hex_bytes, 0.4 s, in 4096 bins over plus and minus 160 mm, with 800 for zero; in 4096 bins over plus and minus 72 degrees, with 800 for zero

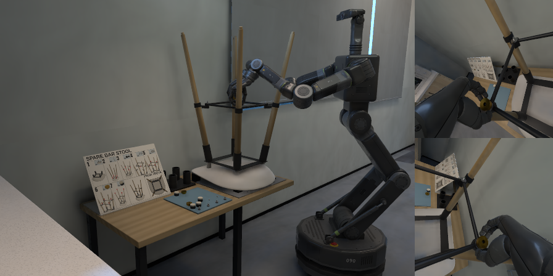R 180 220 2287, 1 100 4, -100 1 0, 30, tips 15 26 125, 24 71 125, 6 72 125, -10 41 57, -22 41 52. L 169 219 1943, 1 100 -3, 99 0 10, 29, tips 15 -27 124, 23 -71 125, 6 -70 125, -10 -41 56, -22 -42 51. Base. Camera 1266, 0 21 98, 100 0 0

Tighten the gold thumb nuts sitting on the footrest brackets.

7EF8087FE8028045BAC4F7FE83B7F38047CD7FA8017BA8008057EA8738097E78678127FD7FC8018015B5C377FE7E28007FE82E80180083980180280C88280581C85F800800800
